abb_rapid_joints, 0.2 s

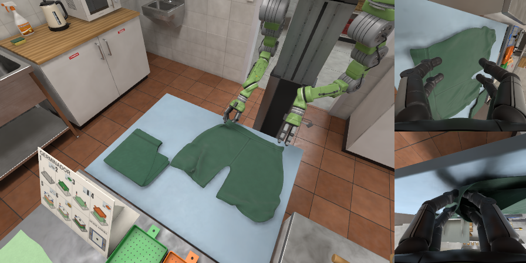R joints -1 -44 4 117 152 43 104, 338 -234 853, 65 -16 -74, 24 97 0, 0, tips 18 -8 148, 18 6 148, -18 6 148, -18 -9 148. L joints -36 -41 22 117 132 76 20, 390 93 943, 68 0 -74, 74 1 68, 69, tips 18 43 147, 18 -43 147, -18 -42 147, -18 42 147. Torso joints 830. Base. Camera 1151 22 1764, -55 -32 -77, -51 86 1
T_ROB_R: MoveAbsJ [-1.5,-43.7,4.2,116.5,152.0,43.2,103.7], vmax, fine, tool0;
T_ROB_R: g_MoveTo 0.0;
T_ROB_R: Set_thumb [17.8,-8.4,147.8];
T_ROB_R: Set_index [18.4,6.0,147.9];
T_ROB_R: Set_middle [-18.4,5.6,147.9];
T_ROB_R: Set_ring [-18.4,-9.2,147.6];
T_ROB_L: MoveAbsJ [-36.4,-41.3,22.2,117.3,132.3,76.1,19.6], vmax, fine, tool0;
T_ROB_L: g_MoveTo 69.3;
T_ROB_L: Set_thumb [18.4,42.6,146.9];
T_ROB_L: Set_index [18.4,-42.8,146.6];
T_ROB_L: Set_middle [-18.4,-42.5,146.6];
T_ROB_L: Set_ring [-18.4,42.2,147.0];
Set_torso [830.4];
Set_base [0.0,0.0,0.0];

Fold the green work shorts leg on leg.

T_ROB_R: MoveAbsJ [-1.6,-43.7,4.2,116.5,151.9,43.2,103.8], vmax, fine, tool0;
T_ROB_R: Set_thumb [18.4,24.9,126.0];
T_ROB_R: Set_index [18.4,-38.2,113.6];
T_ROB_R: Set_middle [-18.4,-38.5,113.5];
T_ROB_R: Set_ring [-18.4,34.6,115.2];
T_ROB_L: MoveAbsJ [-27.8,-34.9,25.3,112.7,138.0,77.9,8.1], vmax, fine, tool0;
T_ROB_L: g_MoveTo 69.8;
T_ROB_L: Set_thumb [18.4,42.8,146.9];
T_ROB_L: Set_index [18.4,-43.4,146.6];
T_ROB_L: Set_middle [-18.4,-42.8,146.6];
T_ROB_L: Set_ring [-18.4,42.5,147.1];
Set_base [0.2,0.0,0.0];
